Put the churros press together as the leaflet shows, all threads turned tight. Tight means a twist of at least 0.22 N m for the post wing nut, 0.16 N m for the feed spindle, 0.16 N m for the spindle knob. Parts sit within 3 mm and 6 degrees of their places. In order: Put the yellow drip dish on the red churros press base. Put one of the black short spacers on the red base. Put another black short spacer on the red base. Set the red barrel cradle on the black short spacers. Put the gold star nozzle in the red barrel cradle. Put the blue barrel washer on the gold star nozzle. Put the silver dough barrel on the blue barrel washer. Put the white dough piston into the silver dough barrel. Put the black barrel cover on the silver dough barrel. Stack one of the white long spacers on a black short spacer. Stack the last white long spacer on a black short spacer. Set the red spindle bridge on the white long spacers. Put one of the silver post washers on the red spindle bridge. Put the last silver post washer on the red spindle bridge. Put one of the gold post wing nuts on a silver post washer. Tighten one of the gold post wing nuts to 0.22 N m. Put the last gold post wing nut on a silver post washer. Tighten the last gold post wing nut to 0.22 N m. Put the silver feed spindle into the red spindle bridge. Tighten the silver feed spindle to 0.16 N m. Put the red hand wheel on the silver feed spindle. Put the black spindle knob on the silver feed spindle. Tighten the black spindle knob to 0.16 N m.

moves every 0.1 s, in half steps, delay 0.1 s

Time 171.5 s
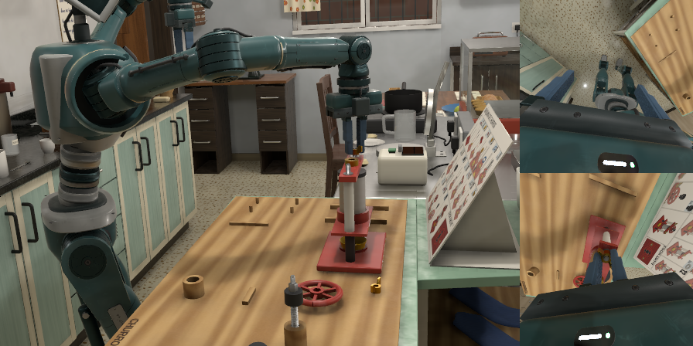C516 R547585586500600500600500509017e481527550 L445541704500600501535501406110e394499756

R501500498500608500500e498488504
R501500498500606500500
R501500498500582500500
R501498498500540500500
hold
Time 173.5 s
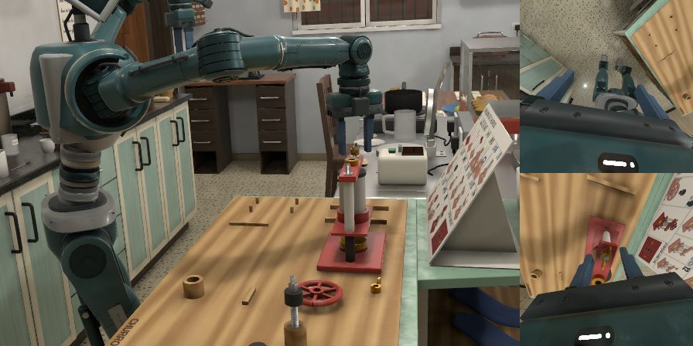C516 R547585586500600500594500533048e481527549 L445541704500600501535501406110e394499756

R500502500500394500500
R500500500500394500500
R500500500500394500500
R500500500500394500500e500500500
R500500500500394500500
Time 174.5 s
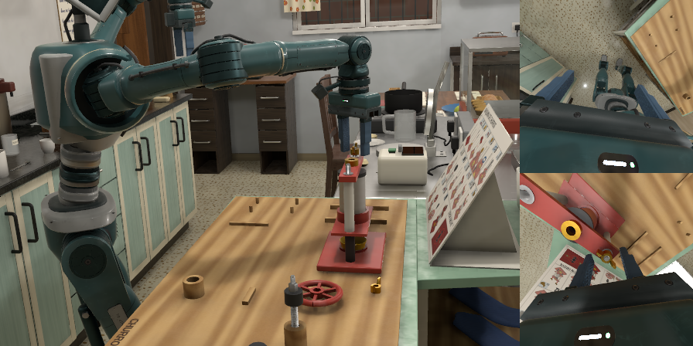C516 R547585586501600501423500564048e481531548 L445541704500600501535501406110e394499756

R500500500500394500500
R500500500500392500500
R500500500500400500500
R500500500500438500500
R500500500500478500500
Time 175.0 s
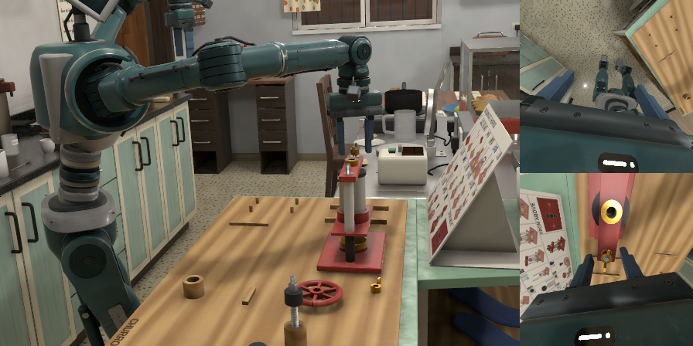C516 R547585586500600501401501483048e481532548 L445541704500600501535501406110e394499756

hold
R500500500500500500461
hold
hold
hold
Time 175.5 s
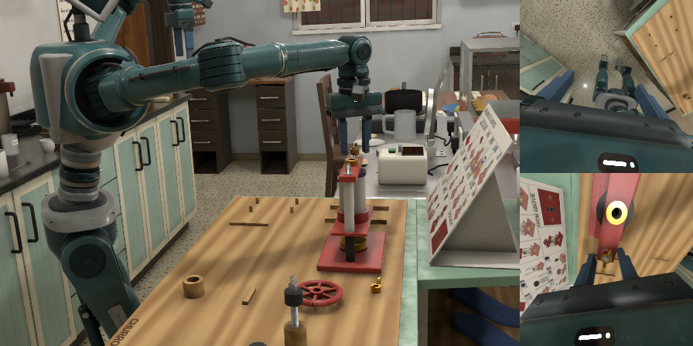C516 R547585586500600501402501481029e481532548 L445541704500600501535501406110e394499756

hold
hold
hold
hold
R500500500500508500500
R500500500500544500500
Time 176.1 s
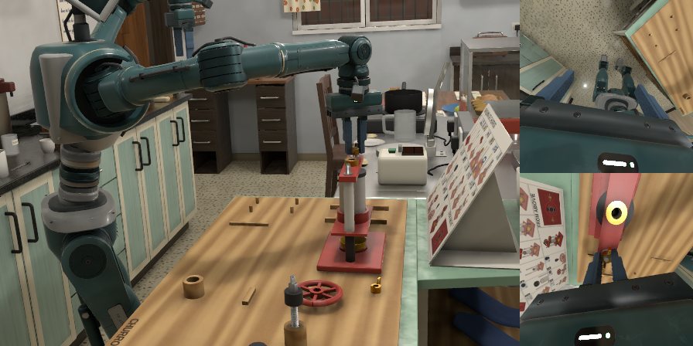C516 R547585586500600501402501482017e481532548 L445541704500600501535501406110e394499756

R500500500500584500500e501492503
R500500500500604500500
R500500500500608500500
R502500501500608500500
R502500501500608500500e498488504
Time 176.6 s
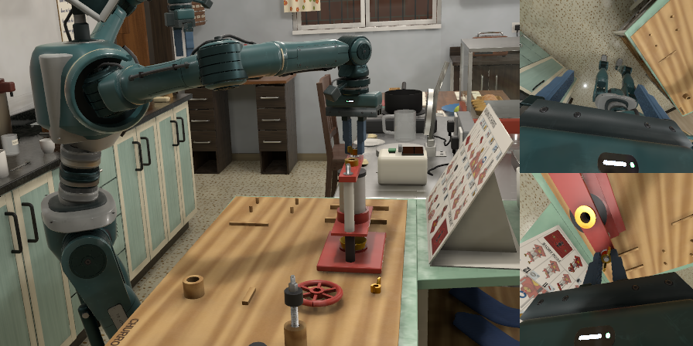C516 R547585586500600501420500560017e481531548 L445541704500600501535501406110e394499756

R502500501500608500500
R503500499500608500500
R503500499500608500500
R503500499500608500500
R503500499500606500500
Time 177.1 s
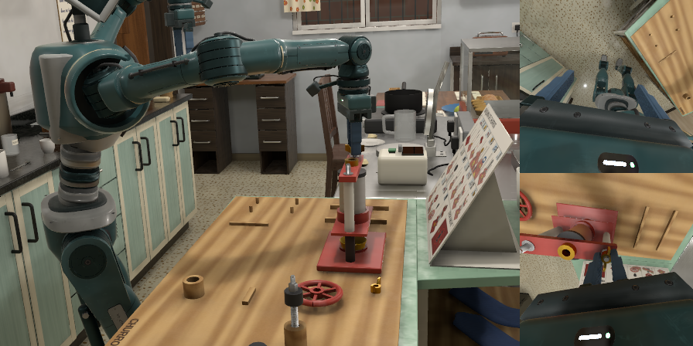C516 R546585586500600500509500600017e481529549 L445541704500600501535501406110e394499756

R503500499500608500500
R501500498498608499500e497490501
R501500498498608499500
R501500498500608500500
R501500498500608500500
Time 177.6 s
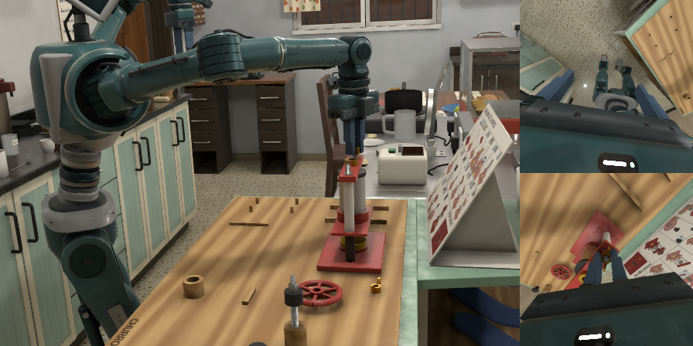C516 R547585586500600500589500545017e481528549 L445541704500600501535501406110e394499756

R501500498500608500500e498490504
R501500498500608500500
R501500498500608500500
R501500498500600500500
R499500497500562500500
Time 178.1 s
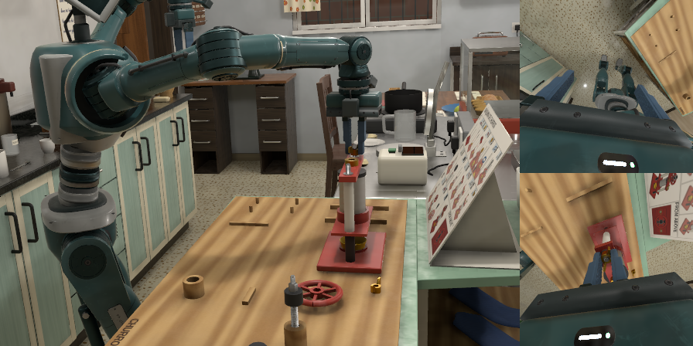C516 R547586586500600501586500449017e481526550 L445541704500600501535501406110e394499756

R499500497500524500500
hold
hold
R499500497498500499531
hold
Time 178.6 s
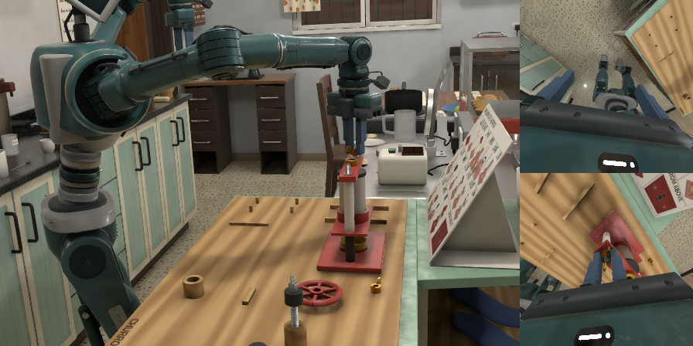C516 R547586586500600501574500433017e481526550 L445541704500600501535501406110e394499756

R499500497500498500500
R500500500
hold
hold
R500500500500492500500
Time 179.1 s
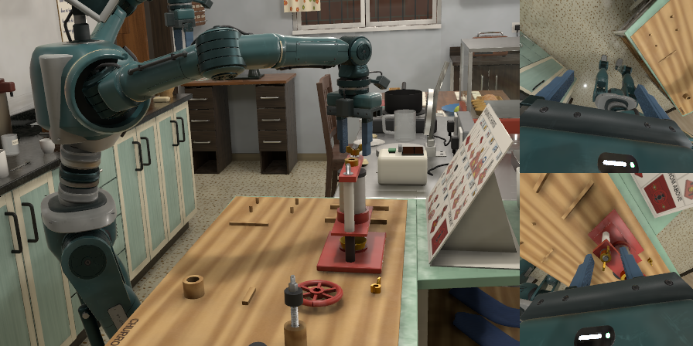C516 R547585586500600501575500434048e480526550 L445541704500600501535501406110e394499756

R500500500500456500500
R500500500500416500500
R500500500500398500500e500500500
R500500500500394500500
R501500503498394499500
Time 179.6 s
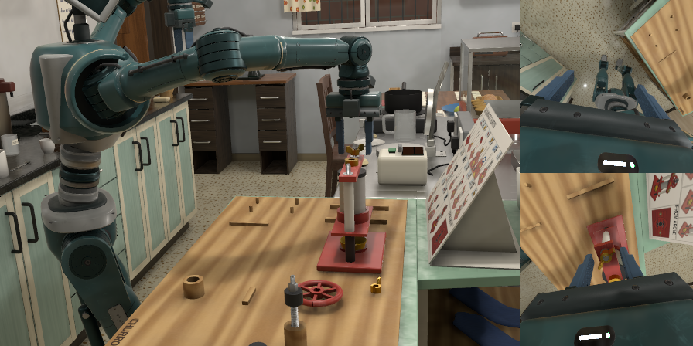C516 R547586586500600501599500489048e481526550 L445541704500600501535501406110e394499756

R500500500498392499500
R500500500500392500500
R500500500500394500500
R500500500500394500500e502500501
R500500500500394500500
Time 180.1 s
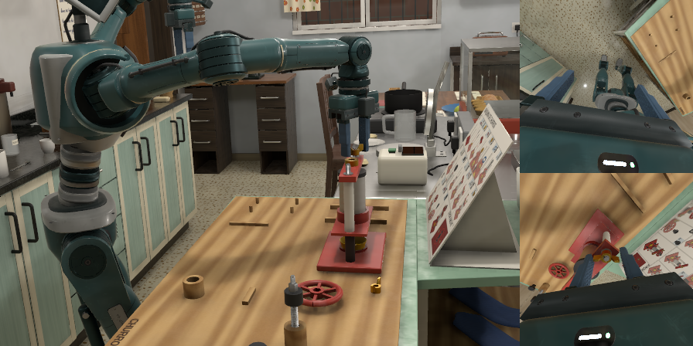C516 R547585586501600500562499578048e481528549 L445541704500600501535501406110e394499756

R500500500500392500500
R500500500500396500500
R500500500500394500500
R500500500500394500500
R500500500500394500500e500500500
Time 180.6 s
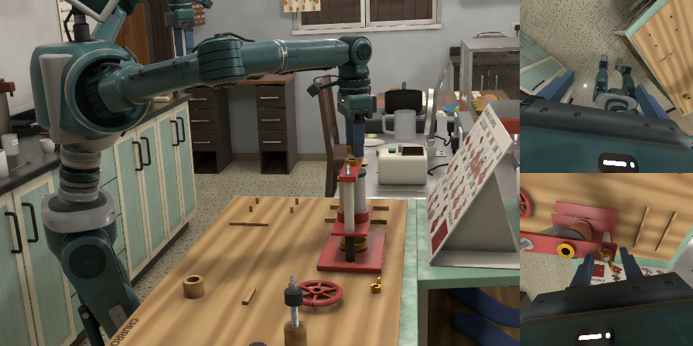C516 R547585586500600501467500594048e481530549 L445541704500600501535501406110e394499756

R500500500500394500500
R500500500500394500500
R501502498500394500500
R501500498500392500500
R500500500500394500500
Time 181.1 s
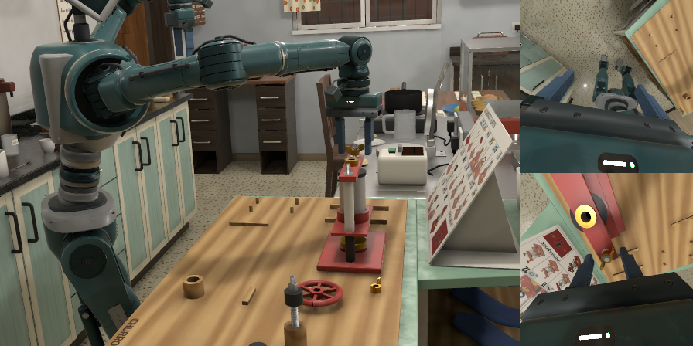C516 R547586586500600501405500532048e481531548 L445541704500600501535501406110e394499756

R499500502500394500500e498500499
R500500500500392500500
R500498500500394500500
R500500500500394500500
R500500500498394499500
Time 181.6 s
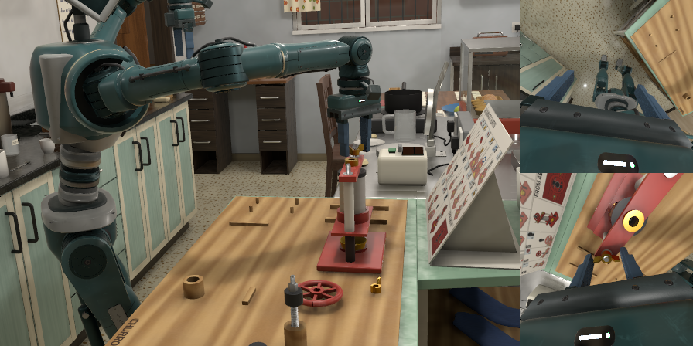C516 R547585586500600501428501430048e481533548 L445541704500600501535501406110e394499756

R500500500498392499500e500498500
R500500500500394500500
R499500502500402500500
R500502500500438500500
R500500500500478500500
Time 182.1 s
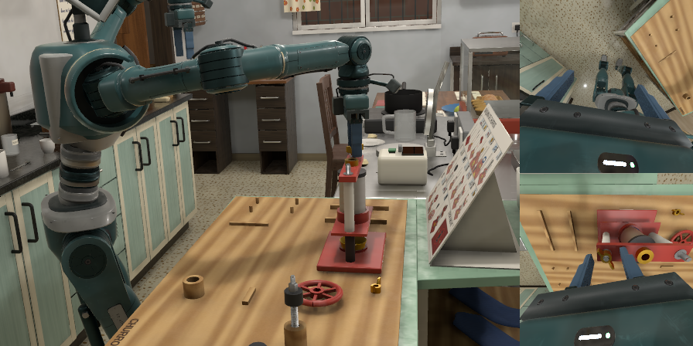C516 R547586586501600500514500401048e481533548 L445541704500600501535501406110e394499756

hold
R500500500500500500461
hold
hold
hold
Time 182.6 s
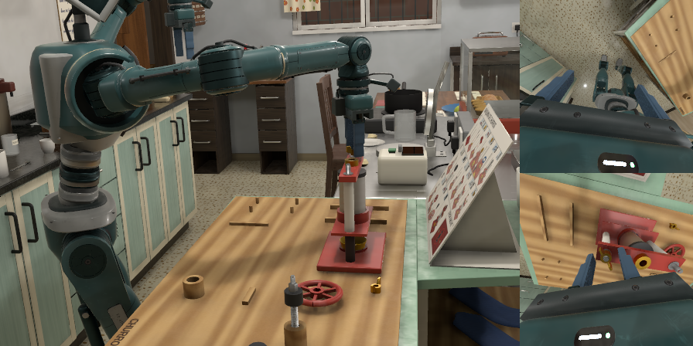C516 R547586586501600500519500402032e481533548 L445541704500600501535501406110e394499756

hold
hold
R501500498500508500500
R501500498500546500500
R501500498500586500500
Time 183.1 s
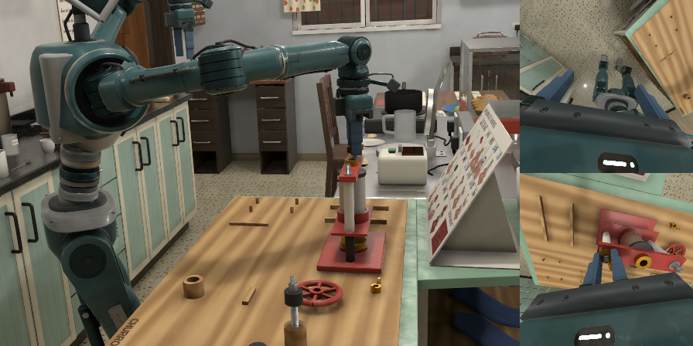C516 R547586586501600501512501401017e481533548 L445541704500600501535501406110e394499756

R501500498500602500500e499492502
R500500500500606500500
R500500500500606500500
R500500500500606500500
R500500500500606500500
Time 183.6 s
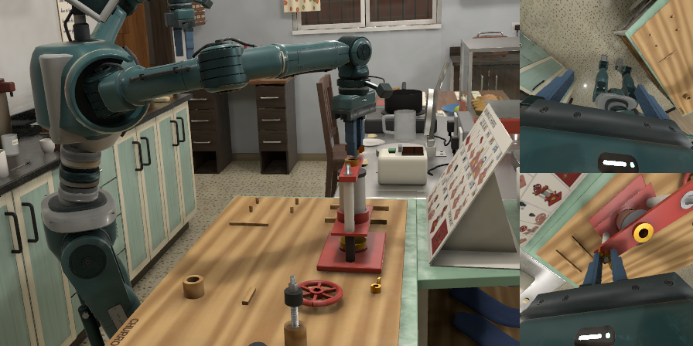C516 R547586586500600500425500434017e481532548 L445541704500600501535501406110e394499756

R500500500500606500500e499490502
R500500500500606500500
R500500500501608498500
R500500500501606498500
R500500500500606500500
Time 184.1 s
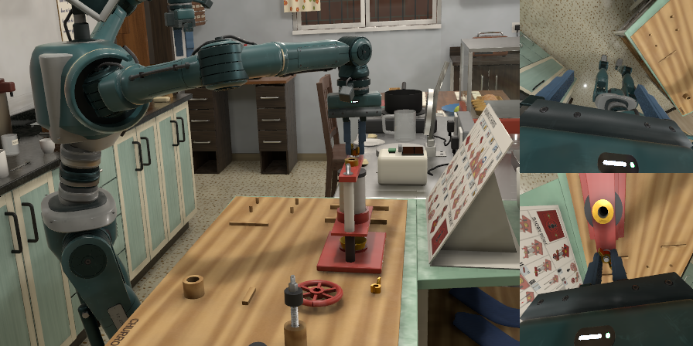C516 R547586586500600500404500528017e481531548 L445541704500600501535501406110e394499756

R500500500500606500500e499492502
R500500500500606500500
R502500501500608500500
R503500499501606498500
R501500498501608498500e498494499
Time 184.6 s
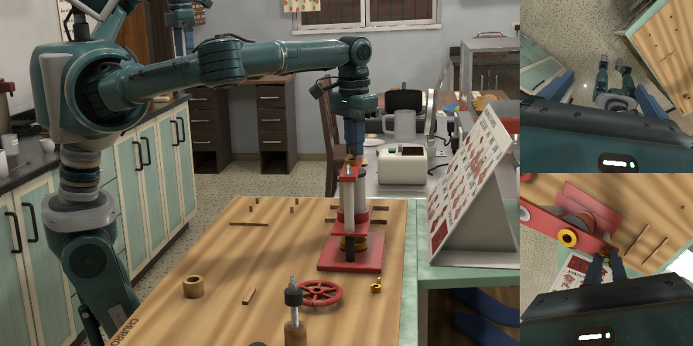C516 R547586586500600500471500596017e481530549 L445541704500600501535501406110e394499756

R501500498500608500500
R501500498500608500500
R501500498500606500500
R501500498500606500500e500488504
R501500498500608500500
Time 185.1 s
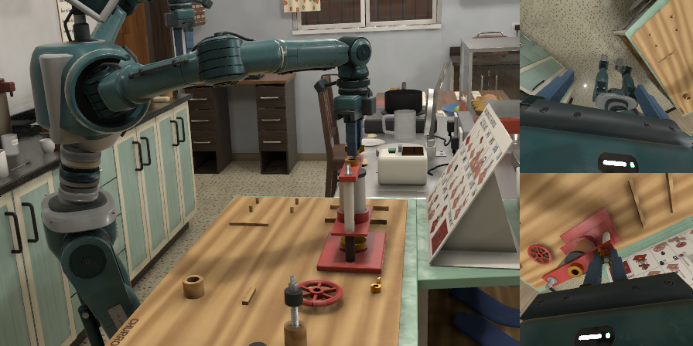C516 R547586586500600500565500576017e481528549 L445541704500600501535501406110e394499756

R501500498500606500500
R501500498500606500500
R501500498500606500500
R501500498500608500500
R501500498500606500500e498488504
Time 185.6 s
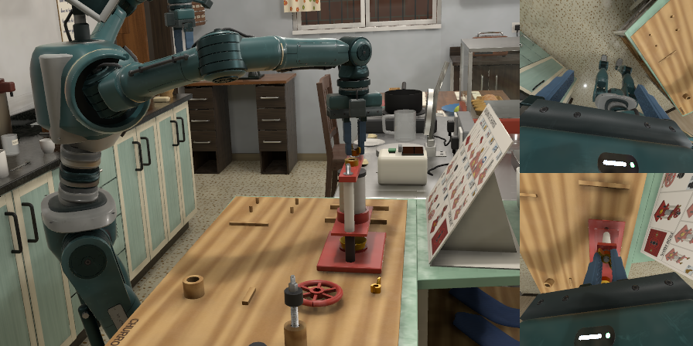C516 R547586586500600500599500486017e481527550 L445541704500600501535501406110e394499756

R501500498500600500500
R501500498500562500500
R499500497500522500500
hold
hold
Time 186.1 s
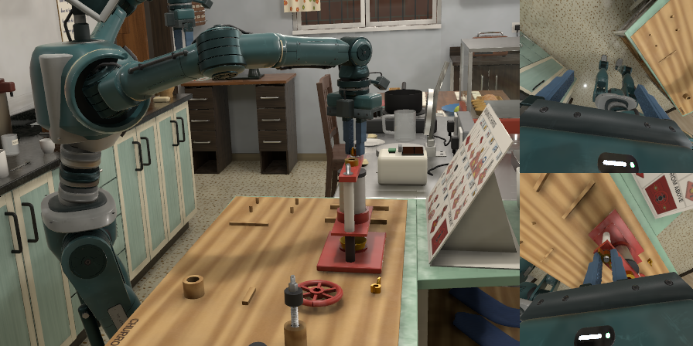C516 R547586586500600500575500434017e481525550 L445541704500600501535501406110e394499756

R501500498500500500531
hold
hold
hold
hold
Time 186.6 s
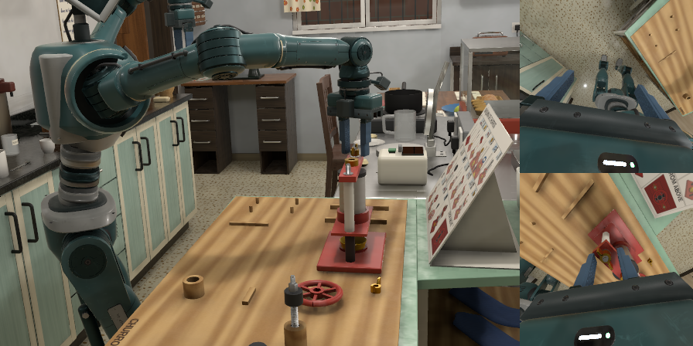C516 R547586586500600500575500434047e481525550 L445541704500600501535501406110e394499756

hold
R498500499500492500500
R500500500500456500500
R500500500500416500500
R500500500498398499500
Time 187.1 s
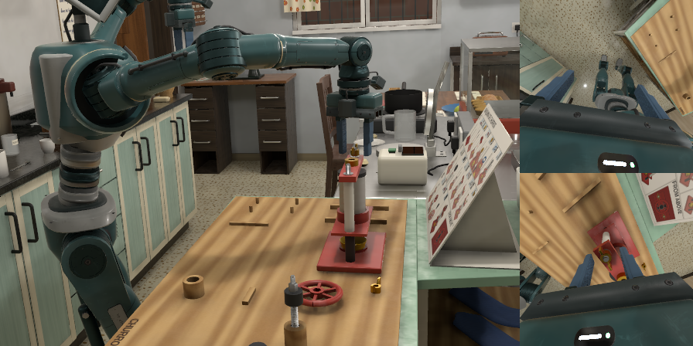C516 R547586586500600500592500462048e481526550 L445541704500600501535501406110e394499756

R500500500500396500500
R500500500500394500500
R500500500500394500500e500500500
R499500502500394500500
R499498502500394500500
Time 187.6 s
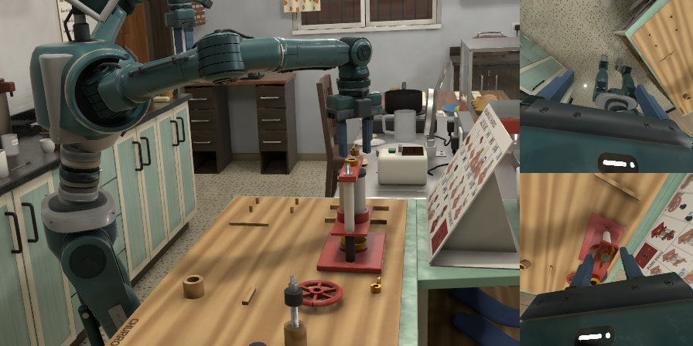C516 R547586586500600501582499557048e481528549 L445541704500600501535501406110e394499756

R500500500500396500500
R501500498500396500500
R501502498500394500500
R500502500500396500500e498500499
R500500500500394500500
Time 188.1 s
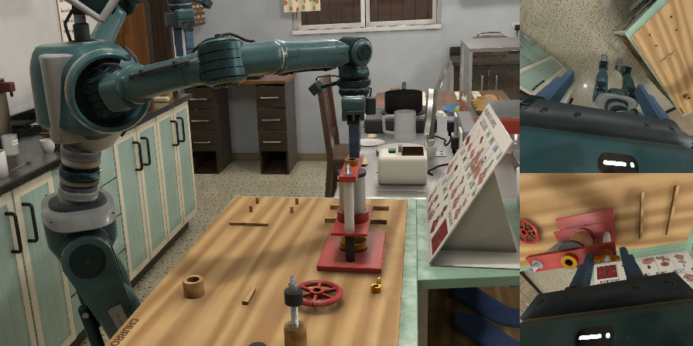C516 R547586586500600500498500600048e481529549 L445541704500600501535501406110e394499756

R500498500500394500500
R500500500500394500500
R500500500500394500500
R500500500500394500500
R500500500500396500500e500498500
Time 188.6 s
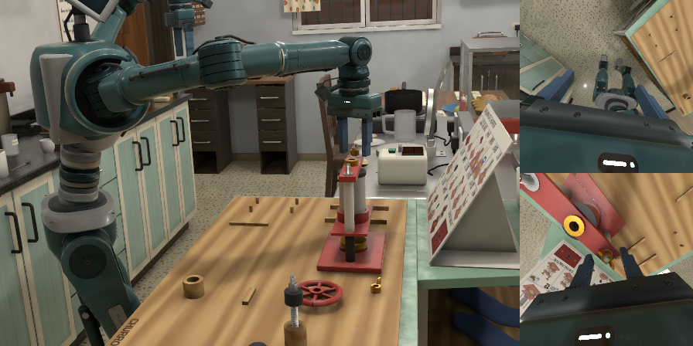C516 R547586586500600500415500553048e481531548 L445541704500600501535501406110e394499756

R500500500500394500500
R499500502500400500500
R500500500500438500500
R500500500500478500500
hold
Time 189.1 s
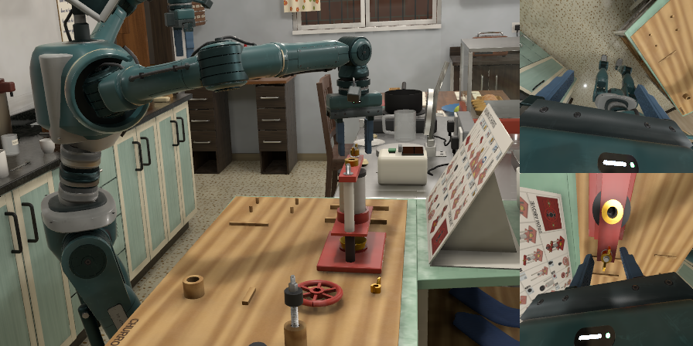C516 R547586586500600500401500488048e481531548 L445541704500600501535501406110e394499756

R500500500500500500461
hold
hold
hold
hold
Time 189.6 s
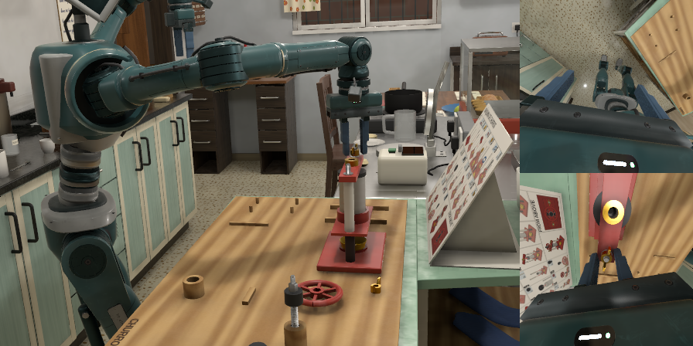C516 R547586586500600500401500488019e481531548 L445541704500600501535501406110e394499756

hold
R500500500500508500500
R500500500500544500500
R500502500500584500500
R500502500500602500500
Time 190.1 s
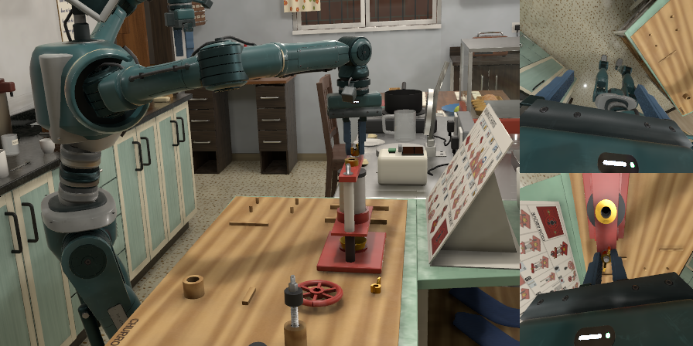C516 R547586586500600500402500521017e481531548 L445541704500600501535501406110e394499756

R500502500500604500500e499492502
R502502501500606500500
R502500501500606500500
R502500501501604498500
R503500499501604498500
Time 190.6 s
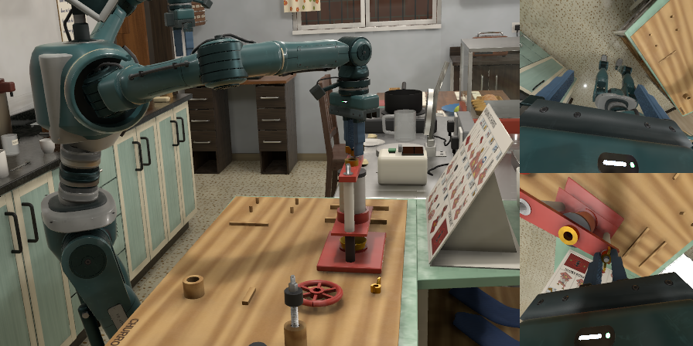C516 R546586586500600500455500589017e481530549 L445541704500600501535501406110e394499756

R503500499500606500500e498488504
R503500499500608500500
R503500499500606500500
R503500499500606500500
R501500498500606500500
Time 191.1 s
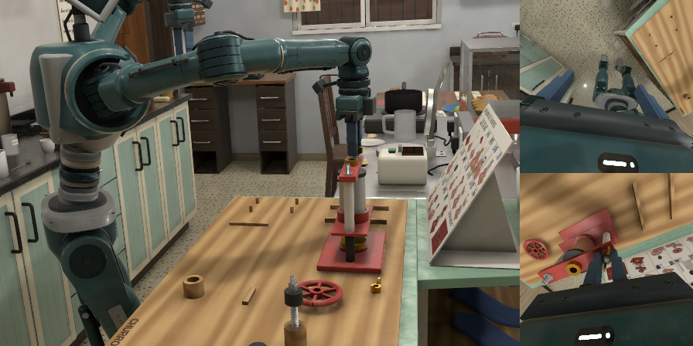C516 R547586586500600500558500581017e481528549 L445541704500600501535501406110e394499756

R501500498500606500500
R501500498500606500500
R501500498500606500500e498488504
R501500498500604500500
R501500498498606499500
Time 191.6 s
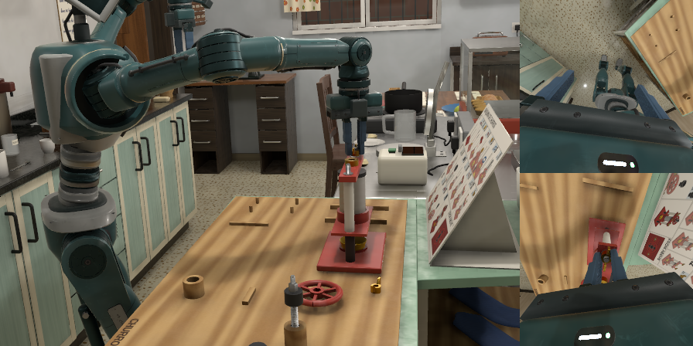C516 R547586586500600501600500505017e481527550 L445541704500600501535501406110e394499756

R501500498498606499500
R501500498500598500500
R499500497500562500500
R499500497500522500500
R499500497500504500500
